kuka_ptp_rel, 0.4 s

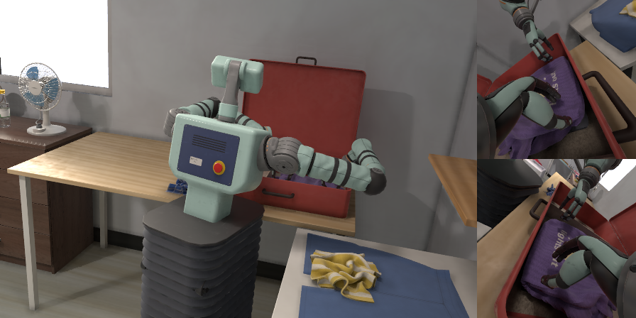R joints 44 73 -26 99 144 -103 -24, 447 -299 105, -15 -4 -99, 1 100 -4, 39, tips 13 14 105, 17 65 105, 4 65 105. L joints 102 35 -87 116 79 -57 75, 387 -97 106, -14 -4 -99, -55 84 4, 40, tips 13 -13 105, 17 -65 105, 4 -66 105. Torso joints 185. Base. Camera -1223 -791 748, 83 47 -31, 51 -86 8

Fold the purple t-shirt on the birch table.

R: PTP_REL {A1 -0.52, A2 -1.34, A3 -1.78, A4 -0.73, A5 2.04, A6 -3.75, A7 -3.86}
R: GRIP(39.1)
L: PTP_REL {A1 -2.80, A2 -1.09, A3 -0.43, A4 -1.20, A5 0.05, A6 4.35, A7 -8.85}
L: GRIP(39.6)
